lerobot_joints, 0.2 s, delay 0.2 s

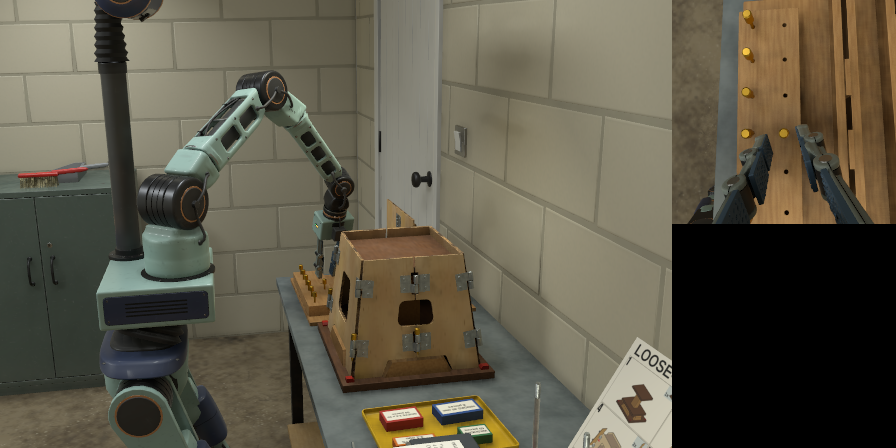R joints -49 52 -9 89 44 37 -96, 407 468 105, -9 33 -94, 97 26 0, 30. Torso joints 407. Base. Camera 115 -1492 742, 16 96 -25, 99 -17 -2
{"j1.pos": -49.4, "j2.pos": 52.1, "j3.pos": -9.2, "j4.pos": 89.2, "j5.pos": 43.5, "j6.pos": 37.2, "j7.pos": -95.7, "grip.pos": 22, "t1.pos": 407.4, "forward.pos": 0.0, "left.pos": 0.0, "turn_left.pos": 0.0}

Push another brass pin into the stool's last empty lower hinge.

{"j1.pos": -49.1, "j2.pos": 52.9, "j3.pos": -8.7, "j4.pos": 88.9, "j5.pos": 43.8, "j6.pos": 36.5, "j7.pos": -96.1, "grip.pos": 22, "t1.pos": 407.3, "forward.pos": 0.0, "left.pos": 0.2, "turn_left.pos": 0.0}
